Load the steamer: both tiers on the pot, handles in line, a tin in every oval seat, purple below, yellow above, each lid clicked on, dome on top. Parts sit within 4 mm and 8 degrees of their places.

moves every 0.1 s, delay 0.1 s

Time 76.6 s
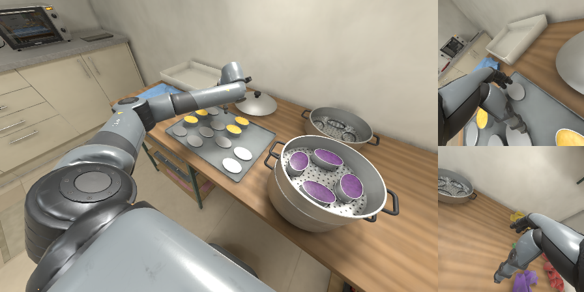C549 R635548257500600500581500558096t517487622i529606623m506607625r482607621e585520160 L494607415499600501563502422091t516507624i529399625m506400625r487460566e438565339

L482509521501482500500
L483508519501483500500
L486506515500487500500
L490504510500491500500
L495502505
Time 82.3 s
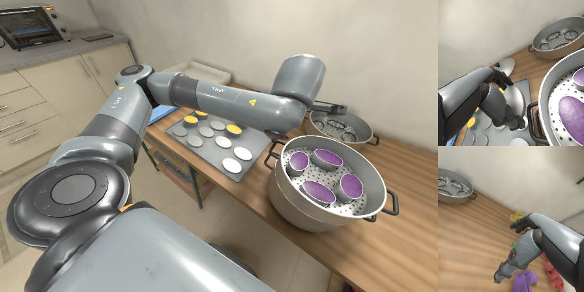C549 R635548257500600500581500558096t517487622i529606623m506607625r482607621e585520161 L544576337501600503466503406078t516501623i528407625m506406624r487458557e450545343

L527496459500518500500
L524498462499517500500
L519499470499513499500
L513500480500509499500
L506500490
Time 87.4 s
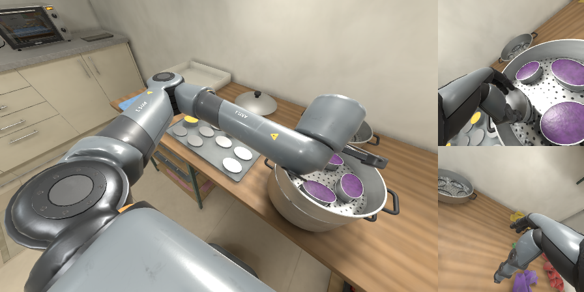C549 R635548257500600500581500558096t517487622i529606623m506607625r482607621e586520161 L557585319501600500444501417049t516487624i526421625m506421624r487460567e463550343

L500517501
Lt501498500i500499500m500499501
hold
hold
L500507501
L499496501t502497501i500499500
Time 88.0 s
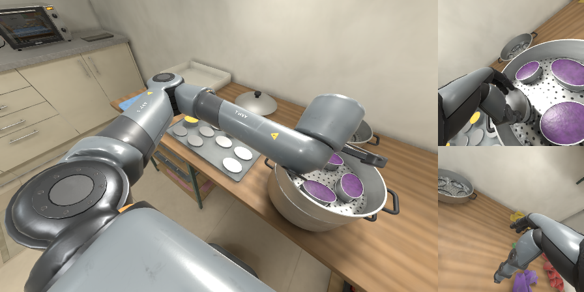C549 R635548257500600500581500558096t517487622i529606623m506607625r482607621e586520161 L557585319501600500444501417050t516487623i527421625m506421624r487460567e463550343

L499483503500501501500
L498472505500503500500t500502500i500497500m500497500
L494476511500508500500t499509500i501492500m500492500e484489502
L492485518501512500500t499515500i501487500m500487500e475492502
L490494523500515499500t499518500i501485500m500484500
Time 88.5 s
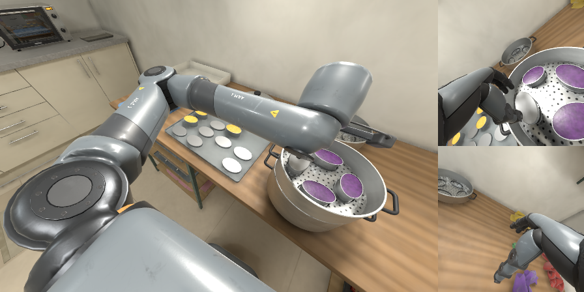C549 R635548257500600500581500558096t517487622i529606623m506607625r482607621e585520161 L555576323500600500435500424063t517492624i527413625m506413625r487460567e457546343

L489499526500517499500i501488500
L488501526500518500500
L488501524500519500500i500498500
L487503522500518500500
L486505520500518500500
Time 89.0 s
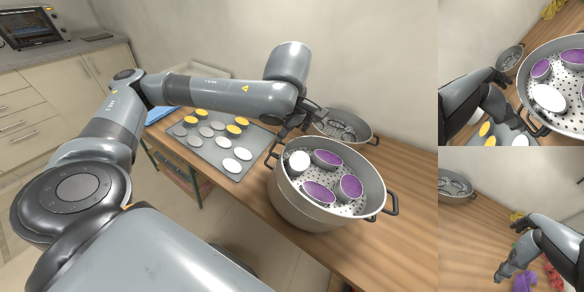C549 R635549257500600500581500558096t517487622i529606623m506607625r482607621e585520160 L548576336500600500414500450088t516505624i528401625m506401625r487460567e439548341

L485506518500518500500
L485507515500518499500
L484508511500518499500
L482509508500518500500
L481509505500518500500
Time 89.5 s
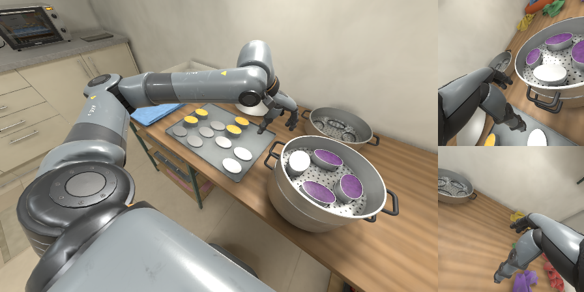C549 R635549257500600500581500558096t517487622i529606623m506607625r482607621e585520160 L541580343501600500402501479088t516505624i528401625m506401625r487460567e429549338

L480509502500518500500
L479509500500518500500
L479510499499518500500
L479510498499518500500e487498493
L478511497500518500500
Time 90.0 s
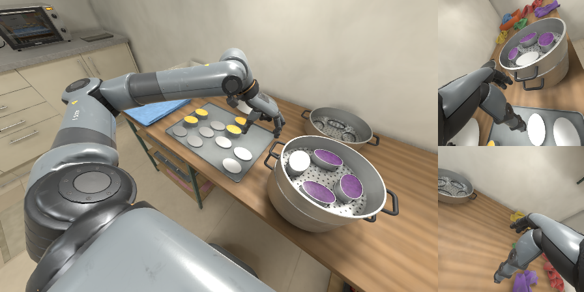C549 R635549257500600500581500558096t517487622i529606623m506607625r482607621e585520160 L530585344502600499401502513088t516505624i528401625m506401625r487460567e419550334

L478514495500518500500
L477518494500518500500
L477524492499519500500
L476530490499518500500
L477536488500516500500
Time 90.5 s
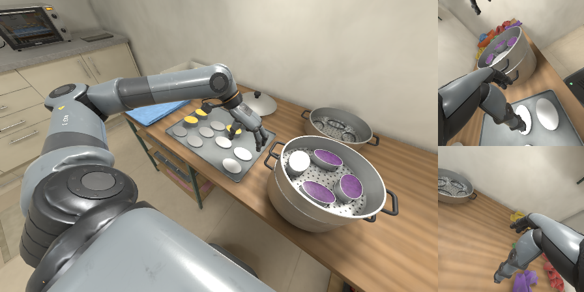C549 R635549257500600500581500558096t517487622i529606623m506607625r482607621e585520160 L517595340503600498411503546088t516505624i528401625m506401625r487460567e412551330

L479538488500514501500
L484532490500511501500
L490522493500508500500
L495511496
hold
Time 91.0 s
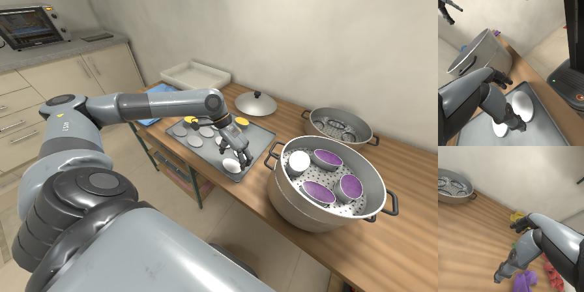C549 R635549257500600500581500558096t517487622i529606623m506607625r482607621e585520160 L508611335502600498423503563088t516505624i528401625m506401625r487460567e407556326

hold
L500500500
L500501500
L500506500500501501500
L500512500e502501502
L500515500500501500500e501503501
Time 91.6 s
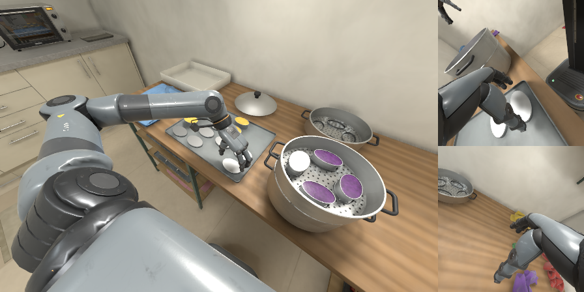C549 R635549257500600500581500558096t517487622i529606623m506607625r482607621e585520160 L508613335501600498423502564088t516505624i528401625m506401625r487460567e407556326

L500515500
L500515500
L500513500
L499507500
L499502500
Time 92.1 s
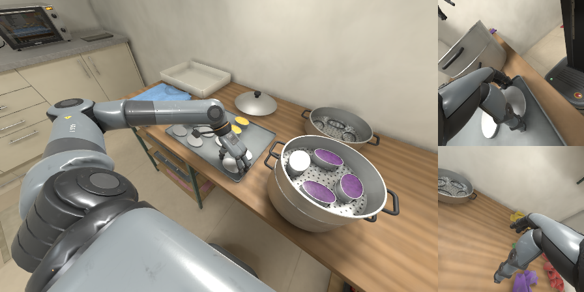C549 R635548257500600500581500558096t517487622i529606623m506607625r482607621e586520160 L508620335502600498424502564087t516505624i528401625m506402625r487460567e408559327

Lt501500500
Lm500499500
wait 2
Lt501498500i500503500m500502500
Lt500492500i499508500m500508500
Lt500495500i500503500m500501500
Lt500494501i500501500m500503500r500500499
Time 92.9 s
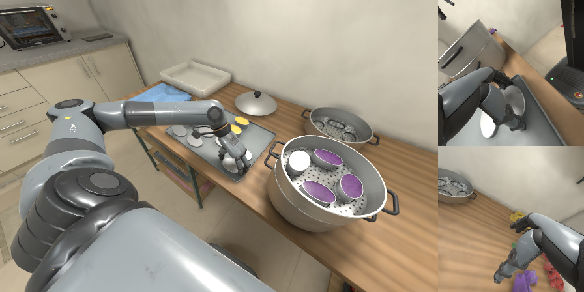C549 R635548257500600500581500558096t517487622i529606623m506607625r482607621e585520161 L508620335502600498424502564081t516503623i528406625m506405625r487460567e408559327

Lt501490502i500502501m500503500r500500497
Li500504501m500504500
Lt501490501i500505501m500505500r500500497
Lm500504500r500500497
Lr500500497
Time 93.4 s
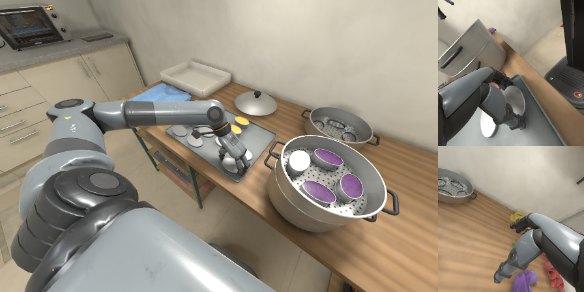C549 R635548257500600500581500558096t517487622i529606623m506607625r482607621e585520161 L508620335501600499424502564080t516502624i528406625m506405625r487460563e408559327

Lr500500497
Lr500500497
L500500499t501490501
L500492499r500499497
L501482499
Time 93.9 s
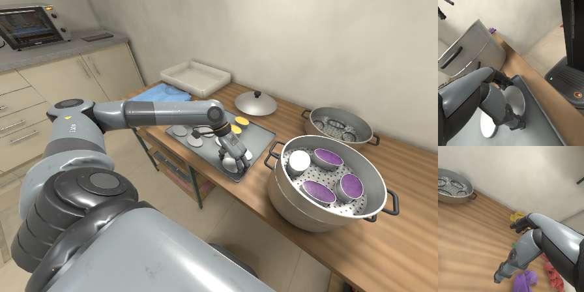C549 R635548257500600500581500558096t517487622i529606623m506607625r482607621e585520160 L508619335501600498424502564079t517501624i528406625m506405625r487459559e408558326

L505469497
L509459493m500504500r500499499
L512455490500499500500
L514454488
Re500500500 L516454487500499500500e511487508
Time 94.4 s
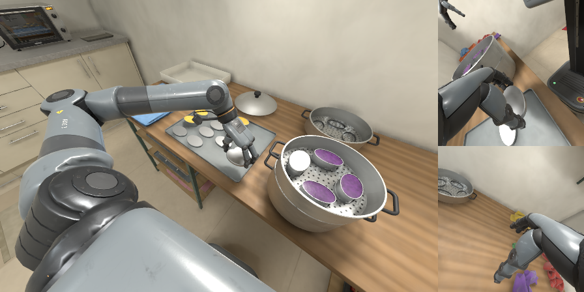C549 R635548257500600500581500558096t517487622i529606623m506607625r482607621e585520161 L513598331502600499423502564079t517501624i528406625m506405625r487458557e410552329

L518455486e514488511
L521459484499499500500e519493513
L525464480500498500500e523494513
L531475475500497500500
L536486471
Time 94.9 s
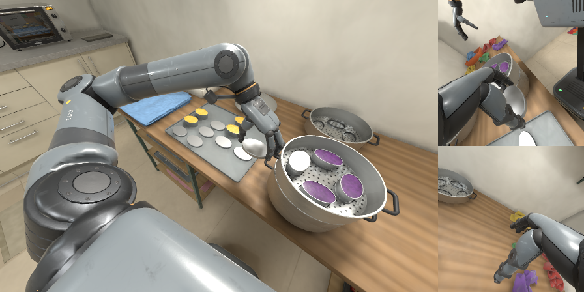C549 R635548257500600500581500558096t517487622i529606623m506607625r482607621e585520160 L524578322501600499421502562079t517501624i528406625m506405625r487458557e418548334

L539494469499498500500
L540498469500497499500
L539499469500497499500
L538499469500497499500e541496508
L538499470500497499500
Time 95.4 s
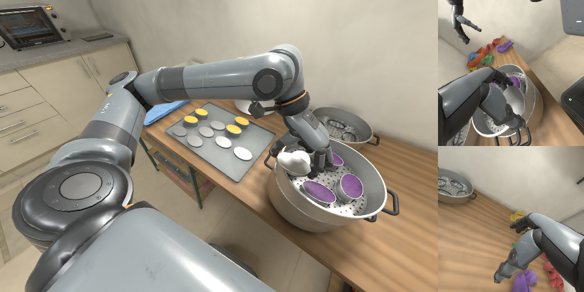C549 R635548257500600499581500558096t517487622i529606623m506607625r482607621e585520160 L547575304501600499418501557079t517501624i528406625m506405625r487458557e445548342

L535499473500498499500
L527499479500498499500
L518500486
L508500493
hold
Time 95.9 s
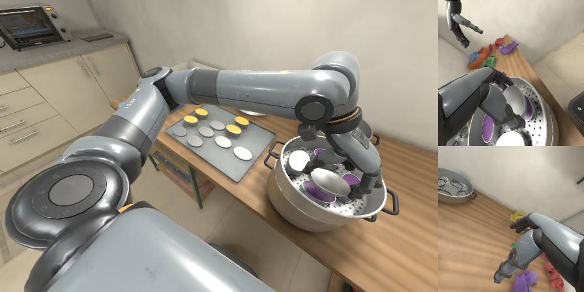C549 R634548257500600500581500558096t517487622i529606623m506607625r482607621e585520161 L560575294501600499417501555079t517501624i528406625m506405625r487458557e460547342

hold
L500500501
hold
hold
L500506500
L500513501500501499500t499491501i500504500r500499500
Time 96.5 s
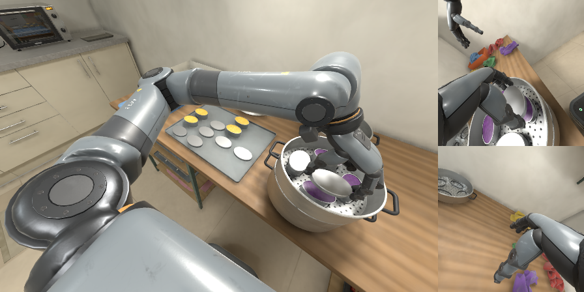C549 R634548257500600500581500558096t517487622i529606623m506607625r482607621e585520161 L560575294501600499417502555079t517501624i528406625m506405625r487458557e460547342

L499518501499503499500
L499519501
L500517500
L500514499500501500500
L499511499
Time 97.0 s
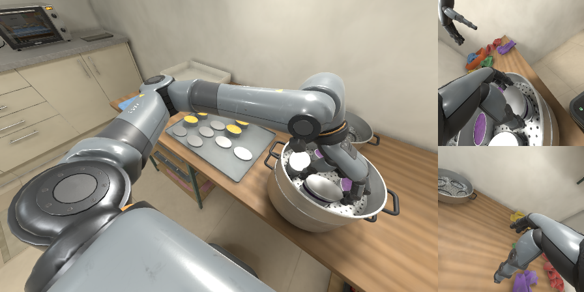C549 R635548257500600500581500558096t517487622i529606623m506607625r482607621e585520160 L560583294502600498418503557079t515501624i528406625m506405625r486457557e458552342

L500507500t501493501i500503500m500503500
Lt501498500i500501500m500501500
L500501500t500501500i500499500m500499500
Lt500501500i500499500
Lt500502500i500498500m500498500
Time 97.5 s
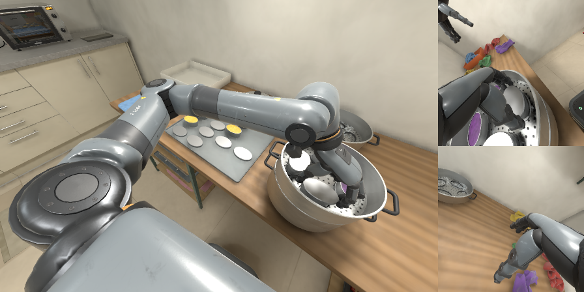C549 R635548257500600500581500558096t517487622i529606623m506607625r482607621e585520160 L560587294502600498419503558081t516502623i528405625m506405625r486457557e458554342

Lt500502500i500497500m500497500
Lt500503500m500497500
Lt500502500i500498500m500497500r500502504
Lt501501500i500499500r500502506
Li500499500r500502507
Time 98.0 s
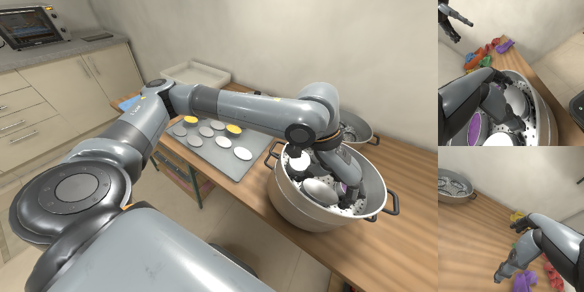C549 R635548257500600500581500558096t517487622i529606623m506607625r482607621e585520161 L560587294502600498419503558088t515506623i528401625m506401625r487458559e458554342

Lr500501506
hold
hold
L500494500r500500501
L500489500t500497500i500503500m500503500r500500501
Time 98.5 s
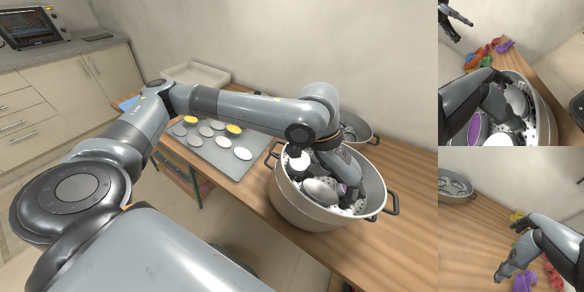C549 R635548257500600500581500558096t517487622i529606623m506607625r482607621e585520161 L560587294502600498419503558089t516506623i528401625m506400625r487460566e458553342

L500490500t500491500i499509500m500508500
L500493500t500488500i499512500m500512500
L501495499501500500500t500488500i499512500m500512500
L501496499t500488500i499512500m500512500
L501497499t500497500i500501500m500501500
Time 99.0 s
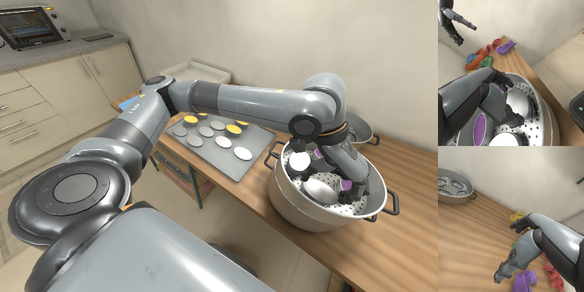C549 R635548257500600500581500558096t517487622i529606623m506607625r482607621e585520160 L561582294502600499419503558063t516493624i527414625m506413625r487460567e459551342

L501498499500500501500t501493500i500503500m500503500r500500498e502494500
L500500500t500498500i500503500m500504500r500500501
L500501500t500499500i500502500m500502500r500500501
L500502500t500495500i500504500m500504500r500500499
L500502500501500500500t500499500i500501500m500501500r500500499
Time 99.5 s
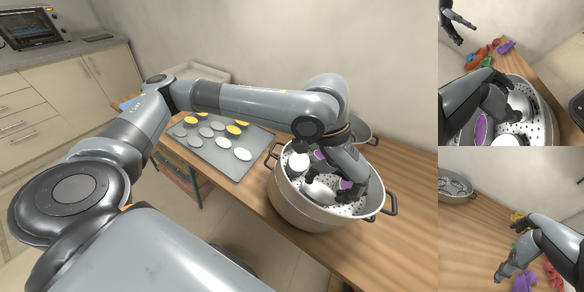C549 R634549257500600500581500558096t517487622i529606623m506607625r482607621e585520160 L561583294501600499419502558052t517487624i527419625m506419625r487460567e460551342

L500503500t500496500i500503500m500503500
L500503500t500501500i500500499m500501500r500500501
L500504500i500499500
L500505500i500499500
L499507500500500501500
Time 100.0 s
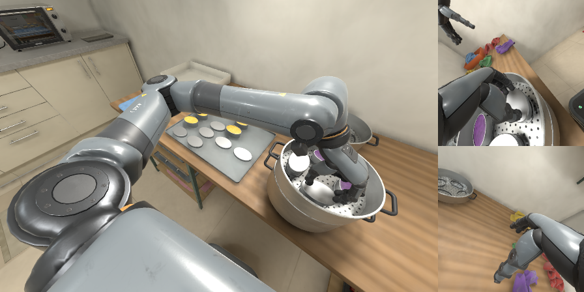C549 R635549257500600500581500558096t517487622i529606623m506607625r482607621e585520160 L561585294501600500419501558048t517485624i526421624m506421625r487460566e460551342

L499509500
L500511500501500501500
L499514500
L499516501500500502500
L499517501m500499500
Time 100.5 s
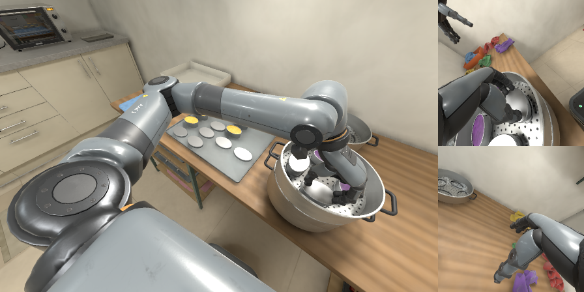C549 R635549257500600500581500558096t517487622i529606623m506607625r482607621e586520161 L562586294501600501418501558049t516487623i526421624m506421624r487460566e461552343

hold
Lm500498501
Li500499501
hold
L499515501t501498500
L499507501i500498501m500497501
L498496501
L497482503t502499501
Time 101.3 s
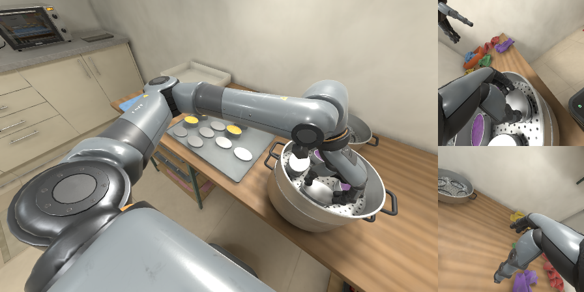C549 R635549257500600500581500558096t517487622i529606623m506607625r482607621e586520161 L561586294500600500418500558049t516486623i526421625m506421624r487460566e461552342

L493470507t500503500i500497500m500497500
L484475517t500509500i501493499m500493499
L475488527500501500500t499514499i501488499m500488499
L469497535t500517500i501484500m500485500
L466500539500501500500t500513500i501488500
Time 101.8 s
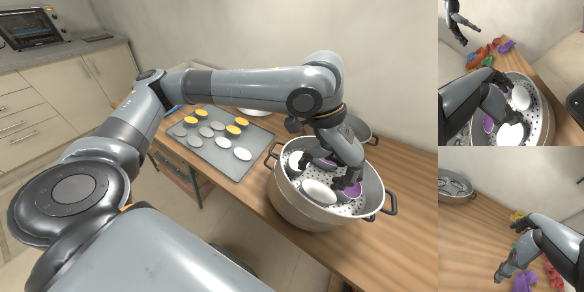C549 R634549257500600500581500558096t517487622i529606623m506607625r482607621e585520161 L553576303500600501419500559068t517495623i527410625m506410624r487460566e449549343

L465501539e458500495
L464501539500501500500e459498493
L465501539e464498492
L466502540499501501500e469499490
L465504540499502501500e472500490
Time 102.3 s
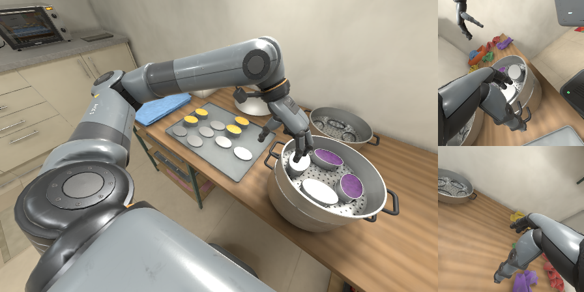C549 R635548257500600500581500558096t517487622i529606623m506607625r482607621e585520161 L534575324501600500420501560088t517506624i528401625m506402625r487460566e428548338

L466505539e475499490
L468510537500501500500e478499490
L469516535e480501490
L469520535500501500500e482503489
L469522536e486502493
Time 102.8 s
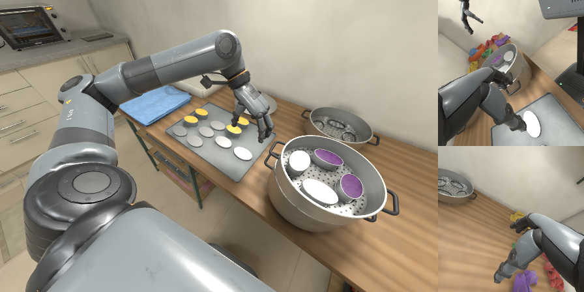C549 R635548257500600500581500558096t517487622i529606623m506607625r482607621e585520161 L516581344501600500421501561088t517506624i528401625m506402625r487460566e415548332

L469523536500501501500
L468522536
L469522536500501500500
L469522535
L469523535500501500500
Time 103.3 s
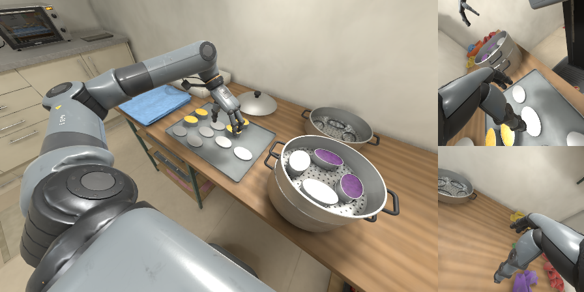C549 R635548257500600500581500558096t517487622i529606623m506607625r482607621e585520161 L498594364502600499422502563088t517506624i528401625m506402625r487460566e411551329

L469523535
L471523534500501500500
L473523531e507507504
L482521521e506506503
L490517511e504506502
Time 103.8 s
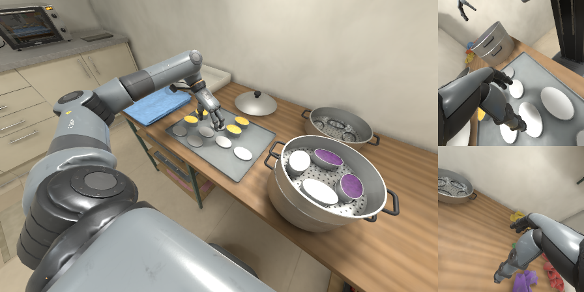C549 R634549257500600500581500558096t517487622i529606623m506607625r482607621e585520160 L484605380502600498423503564088t517506624i528401625m506402625r487460566e413556330

L496511504e502504501
L499503501e500501500
Le500498501
hold
hold
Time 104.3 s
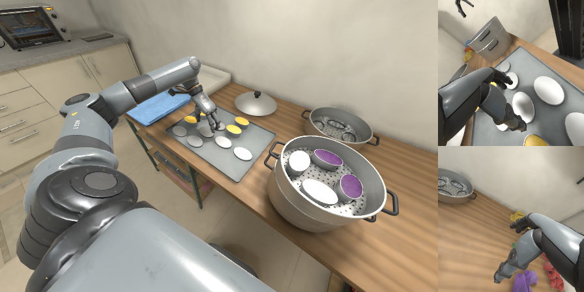C549 R635548257500600500581500558096t517487622i529606623m506607625r482607621e585520161 L481610383502600498423502564088t517506624i528401625m506402625r487460567e414557331

L500507499
L499515498
L499518498500501500500
L499517500
L500516500
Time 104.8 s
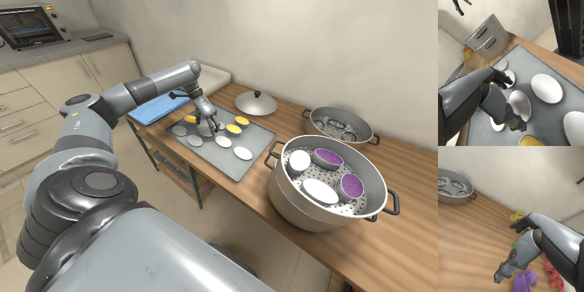C549 R635548257500600500581500558096t517487622i529606623m506607625r482607621e586520161 L481616383502600499424502565088t517506624i528401625m506402625r487460566e414559331

L500514499
L500508500
hold
hold
Lt500497500i500503500m500502500
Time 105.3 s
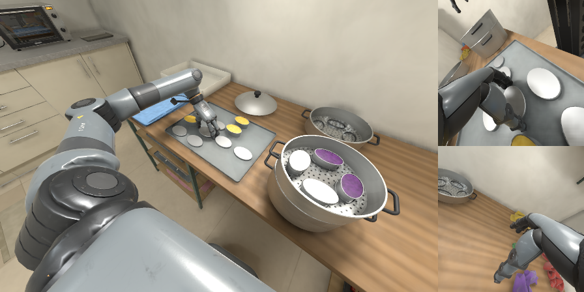C549 R635548257500600500581500558096t517487622i529606623m506607625r482607621e586520161 L481620383502600499424502565088t517506624i528401625m506401625r487460566e414561331

Lt500491500i499508500m500508500
Lt500495501i500503501m500500499
Lt500494501i500501500m500503500r500500499
Lt500490502i500503501m500502500r500500497
Lm500504500
Lt500491501r500500497
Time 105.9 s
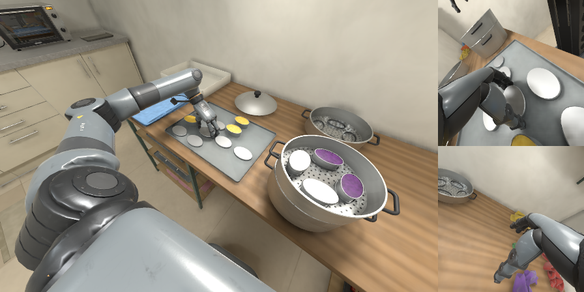C549 R635548257500600500581500558096t517487622i529606623m506607625r482607621e586520161 L480620383502600499424502565080t517502624i528405625m506405625r487460565e414560331

Li500504500r500500497
hold
Lr500500497
Lm500503500r500500497
L500499500
L500491500t501490501r500499497
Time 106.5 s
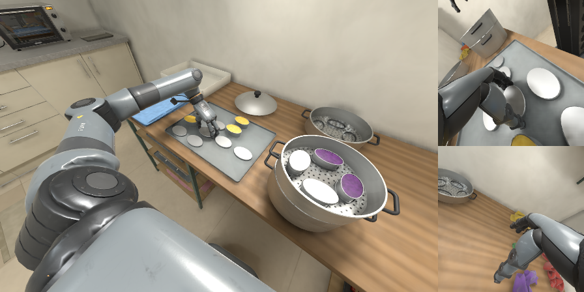C549 R635548257500600500581500558096t517487622i529606623m506607625r482607621e586520161 L480620383501600499424502565080t517502624i528406625m506405624r487460559e414560331

L501481499
L504469496500498500500
L509463492500495500500t501492501i500505501m500504500r500499499
L518466484500491500500
L528473476500487500500e488482493
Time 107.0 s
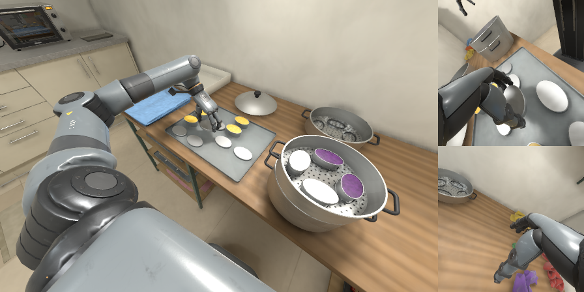C549 R635548257500600500581500558096t517487622i529606623m506607625r482607621e586520161 L485605379502600499419502559079t517501624i528405625m506405624r487458557e411554329

L534477471500485500500
L536479470500484500500
L537479469499483499500
L537479469499483499500
L536480469500483499500
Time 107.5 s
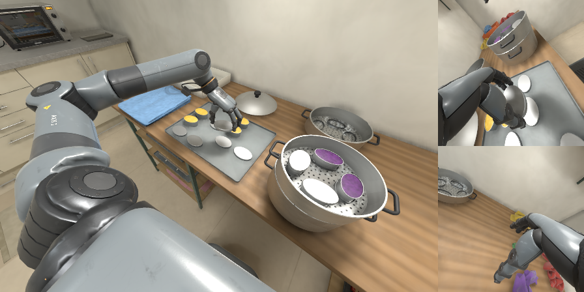C549 R635548257500600500581500558096t517487622i529606623m506607625r482607621e586520161 L504593363501600499405501531079t517501624i528405625m506405624r487458557e407547326

L536480469500483499500
L537480469500483499500
L537480470500483499500
L537481469500483500500
L537482469500483500500e523497515
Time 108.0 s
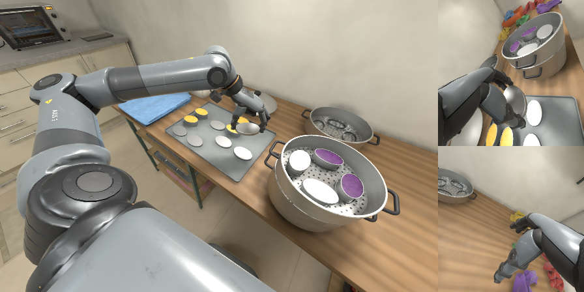C549 R635548257500600500581500558096t517487622i529606623m506607625r482607621e586520161 L522583348502600500400502503079t517501624i528405625m506405624r487458557e410545329

L538484468500482499500
L538486468500482499500
L539489468500482499500
L539493468500482499500
L539496468500482500500
